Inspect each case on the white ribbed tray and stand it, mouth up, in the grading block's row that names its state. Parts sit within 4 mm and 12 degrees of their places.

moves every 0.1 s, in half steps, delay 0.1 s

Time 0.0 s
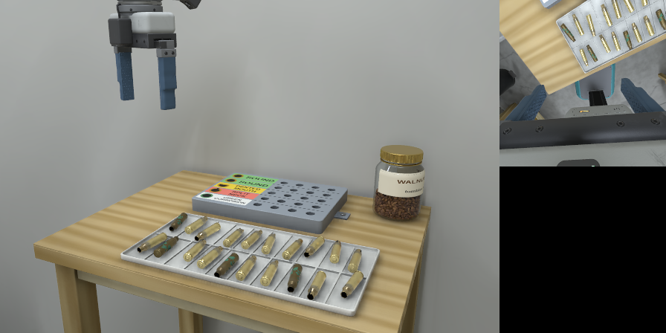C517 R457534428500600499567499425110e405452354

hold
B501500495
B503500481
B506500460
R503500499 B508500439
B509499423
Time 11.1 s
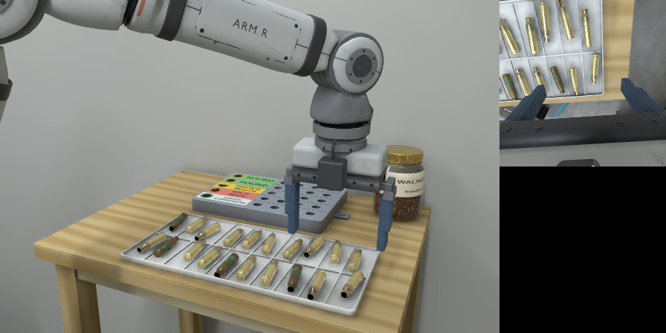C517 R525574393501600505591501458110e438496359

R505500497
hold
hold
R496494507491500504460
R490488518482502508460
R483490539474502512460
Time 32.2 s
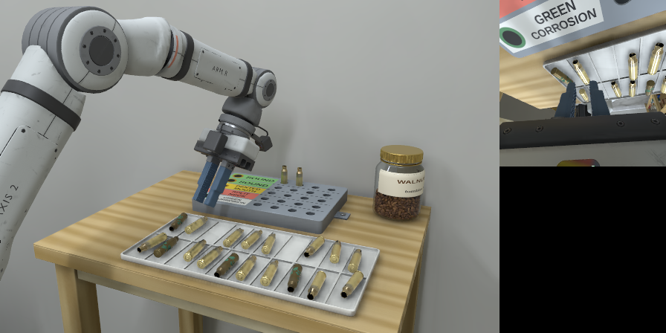C517 R474582446462584460576504436019e443512396

R489516495492466498500
R494512499494472499500
R498506500496484499500
hold
hold
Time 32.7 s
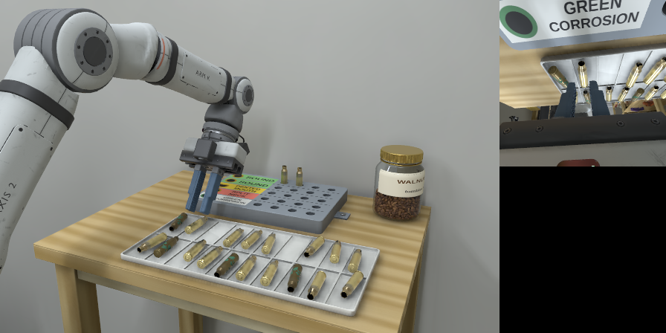C517 R472585445474581448589500455019e439512400

hold
R502508500
R502518499
R502522499
R500518500
R500512500
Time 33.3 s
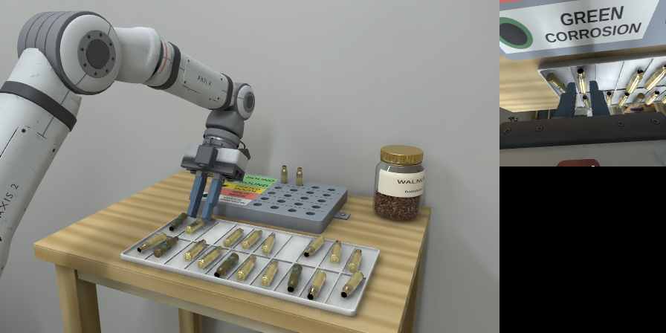C517 R473589445474581448589500454019e440513400

R500508500
R500504500
hold
R500500500500500498490
hold
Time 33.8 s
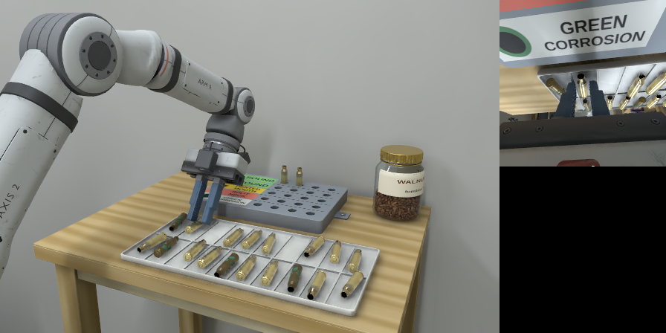C517 R473590445474581448589500454019e440513401

R498498500500500500500
hold
R500500500
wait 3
R500490500506498499500
R504480501515496497500
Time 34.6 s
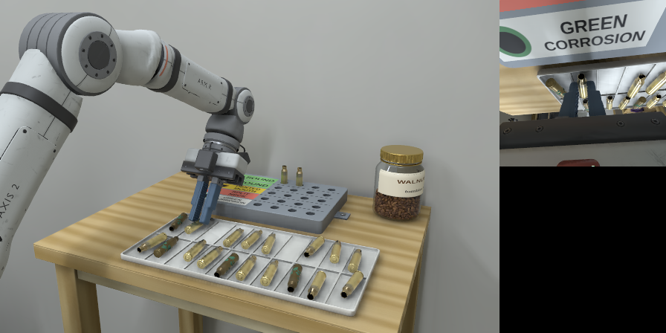C517 R473590445474582448589500454012e440513401

R511466505526492496500
R522462511534490494500
R539460519539490493500
R552460525539490491500
R563466529539488493500
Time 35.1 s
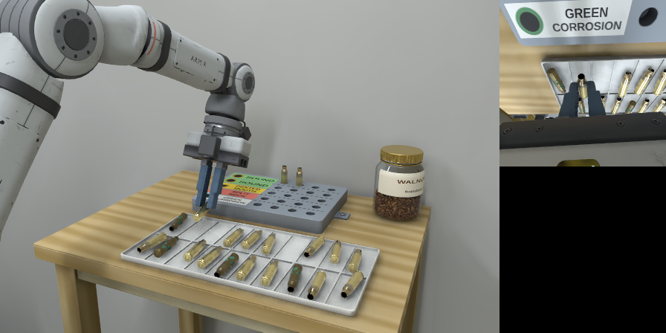C517 R477583447480592467592506461012e437507392

R566472532539488493500
R570478533539488493500
R570482535541488491500
R570486535541488491500
R569490537541490491500
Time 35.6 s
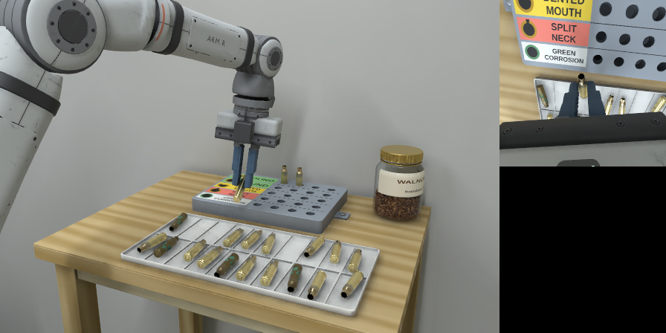C517 R494576455488599499596511474012e440505386

R569492539539490493500
R569494539539488493500
R569498539539488493500
R568500541541488493500
R566502544541490493500
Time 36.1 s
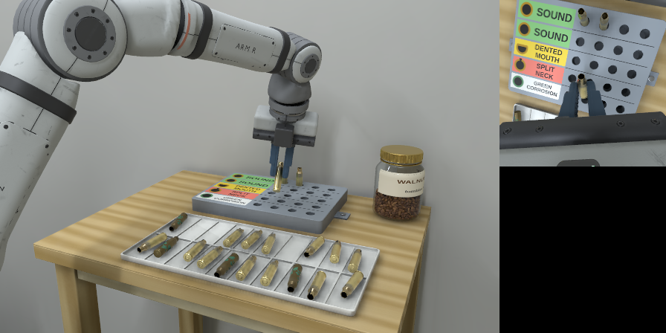C517 R512574465493594533599511488012e447507384

R563504546541490491500
R557506544541490491500
R549510545541488493500
R536512539541488493500
R525512535539488493500
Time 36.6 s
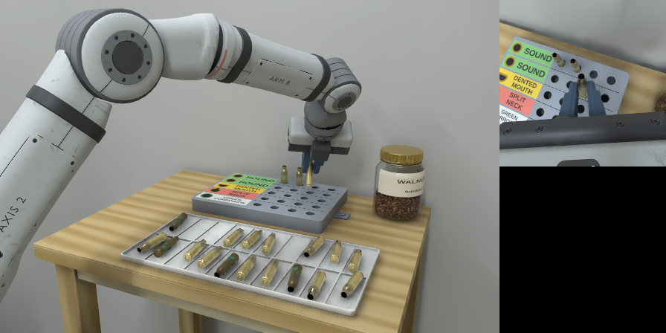C517 R528576476494577563600507502012e458514385

R510510525534490494500
R504508519528492494500
R500504510517496496500
hold
R500498500502500500500
